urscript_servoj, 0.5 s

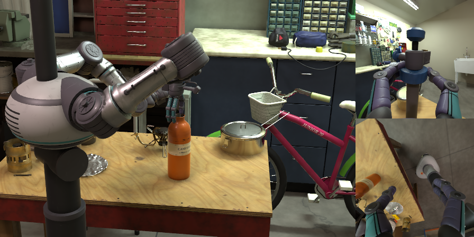R joints 135 33 56 112 -57 -73 -147, 300 -115 368, 0 0 -100, -87 -50 0, 58, tips 0 -35 96, 8 34 97, -8 34 97. L joints 96 28 43 90 -34 78 46, 513 145 357, 94 -9 32, -4 -99 -16, 31, tips 0 22 96, 8 -18 96, -8 -23 97. Torso joints 450. Camera -551 -1204 892, 58 73 -36, 79 -61 1
servoj([2.3567, 0.5714, 0.9734, 1.9519, -0.9907, -1.2686, -2.5733]) # right
rq_move(78) # right
set_thumb([0.000, -0.035, 0.096]) # right
set_index([0.008, 0.034, 0.097]) # right
set_middle([-0.008, 0.034, 0.097]) # right
servoj([1.6740, 0.4879, 0.7470, 1.5670, -0.5884, 1.3592, 0.7956]) # left
rq_move(161) # left
set_thumb([0.000, 0.022, 0.096]) # left
set_index([0.008, -0.018, 0.096]) # left
set_middle([-0.008, -0.023, 0.097]) # left
set_torso([0.450])

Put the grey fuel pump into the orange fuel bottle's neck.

rq_move(77) # right
set_thumb([0.000, -0.036, 0.096]) # right
set_middle([-0.008, 0.034, 0.096]) # right
servoj([1.5621, 0.4589, 0.7657, 1.4769, -0.5702, 1.3311, 0.9054]) # left
rq_move(206) # left
set_thumb([0.000, -0.007, 0.082]) # left
set_index([0.008, 0.000, 0.090]) # left
set_middle([-0.008, 0.005, 0.085]) # left
